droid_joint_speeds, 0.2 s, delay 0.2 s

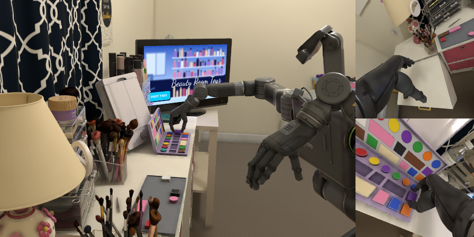R joints 95 101 -88 88 86 -48 8, 425 -659 33, 0 0 -100, 94 -33 0, 15, tips 15 26 125, 15 66 125, 7 45 65, -10 42 57, -22 41 52. L joints 114 74 -65 124 85 -94 48, 443 306 228, 0 0 -100, -100 0 0, 96, tips 15 12 123, 21 -106 124, 4 -106 125, -13 -107 122, -28 -104 102. Torso joints 144. Camera 837 956 568, -24 -93 -28, -97 24 3

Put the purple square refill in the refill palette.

[-0.01, -0.01, -0.01, 0.00, 0.00, 0.02, 0.01, 1.00, -0.004, -0.022, 0.009, -0.002, 0.019, 0.007, 0.000, 0.000, 0.000, 0.000, 0.000, 0.000, 0.000, 0.000, 0.000, 0.00, 0.00, 0.00, 0.00, 0.00, 0.00, 0.00, 0.00, 0.000, 0.000, 0.000, 0.000, 0.000, 0.000, 0.000, 0.000, 0.000, 0.000, 0.000, 0.000, 0.000, 0.000, 0.000, 0.000]
